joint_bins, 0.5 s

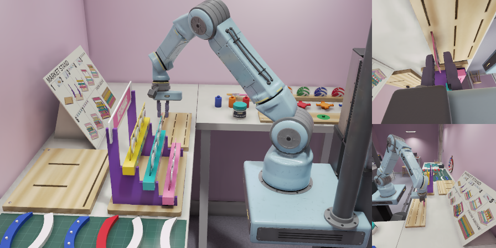R joints 18 37 -25 99 11 71 11, 485 -253 902, -1 26 -97, -100 -1 0, 16. Torso joints 466. Base. Camera 308 1057 1498, 6 -90 -44, -100 -6 0

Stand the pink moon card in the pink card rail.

128 128 128 128 128 128 128 0 128 128 128 128
